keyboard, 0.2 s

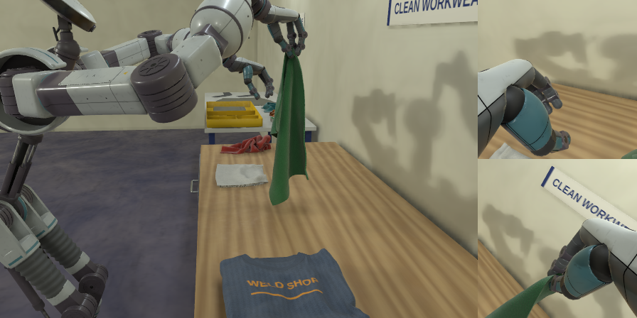R 171 49 1354, 36 91 21, 79 -42 45, 0, tips 21 48 154, 31 64 155, 6 63 154. L 93 220 1620, 38 86 -34, -77 8 -64, 43, tips 22 -26 153, 30 -89 155, 6 -89 154. Base. Camera 1417, 0 29 96, 100 0 0

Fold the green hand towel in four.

R> d1 r2 L> a5 f8 s1 k4 q4
